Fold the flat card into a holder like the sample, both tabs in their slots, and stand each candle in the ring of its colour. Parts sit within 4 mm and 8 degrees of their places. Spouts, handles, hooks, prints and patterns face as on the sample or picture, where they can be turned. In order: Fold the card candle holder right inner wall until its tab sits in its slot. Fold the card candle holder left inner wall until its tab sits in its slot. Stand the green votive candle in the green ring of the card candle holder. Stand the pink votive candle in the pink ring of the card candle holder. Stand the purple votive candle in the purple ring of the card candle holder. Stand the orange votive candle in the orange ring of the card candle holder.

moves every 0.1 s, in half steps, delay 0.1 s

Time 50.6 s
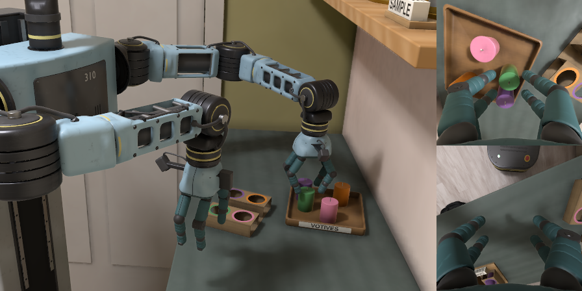C523 R494620440501600502541498591074t519455631i519545631m481544631r481456631e438561386 L555633507500600501400500491033t519524631i519475631m481475631r481526631e509573567

L498522501t500488500i500512500m500512500r500489500
Lt500493500i500511500m500511500r500489500
Lt500498499i500504499m500504499r500496499
Lt500495497i500508496m500507496r500494497
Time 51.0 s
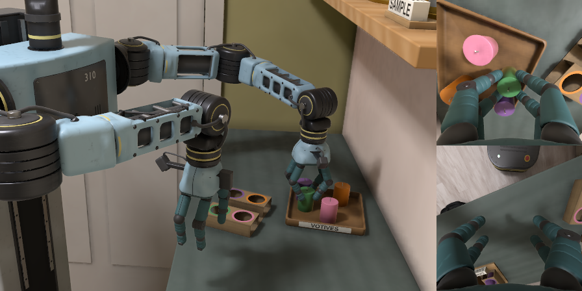C523 R494620440501600501541498591074t519455631i519545631m481544631r481456631e438561386 L555635507500600500400500491019t519517632i519482632m481483632r481517631e509573567

Lt500492496i500512494m500511494r500491495
L497496499m500511495r500491496
L497472499t500495498i500508497m500508497r500494498
L493444498500498500500t500496499i500506498m500505499r500496499
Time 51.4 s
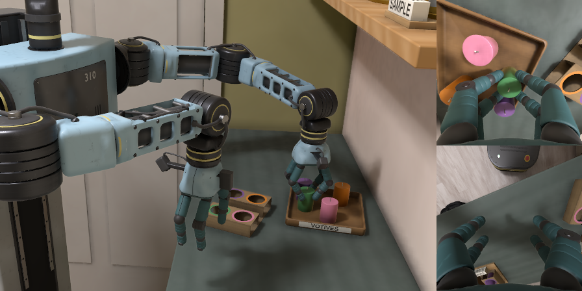C523 R494620440501600502541498591074t519455631i519545631m481544631r481456631e438561386 L556635507500600500400500491017t519517630i519483630m481484630r481516630e509573567

L479420494500490500500
L461412489500480500500
L440428483500468500500i500508498m500507498r500494498
L426450480500460500500t500494498i500509497m500508497r500493497
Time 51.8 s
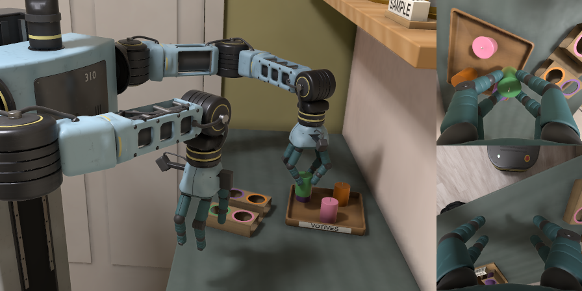C523 R494620440501600502541498591074t519455631i519545631m481544631r481456631e438561386 L551622505500600500402500481017t519517630i519483630m481484631r481517630e508570569

L417472476500454500500t500493497i500510496m500509496r500491496
L414484475500452500500r500491497
L414494475501452502500i500510496r500492497
L414498475501452502500t499494498
